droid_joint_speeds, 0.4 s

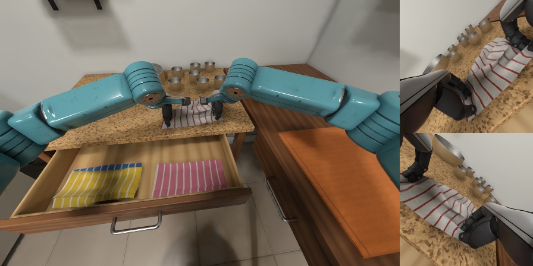R joints 107 24 -84 93 54 -76 63, 666 -64 794, 0 0 -100, 99 13 1, 1, tips 16 41 123, 20 57 124, 4 58 124. L joints 99 30 -74 103 46 -92 73, 640 115 797, 0 0 -100, -99 -13 0, 22, tips 15 -29 124, 21 -65 125, 4 -66 125. Torso joints 93. Base. Head 0 47. Camera 254 0 1140, 68 0 -73, 0 -100 0

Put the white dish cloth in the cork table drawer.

[0.00, 0.00, 0.00, 0.00, 0.00, 0.00, 0.00, 1.00, 0.005, 0.036, -0.017, -0.001, -0.025, -0.010, 0.002, -0.015, -0.006, 0.02, 0.00, 0.02, 0.00, 0.02, -0.02, -0.01, 0.67, 0.001, 0.010, 0.000, 0.000, -0.008, 0.000, 0.000, -0.007, 0.000, 0.000, 0.000, 0.000, 0.000, 0.00, 0.00]
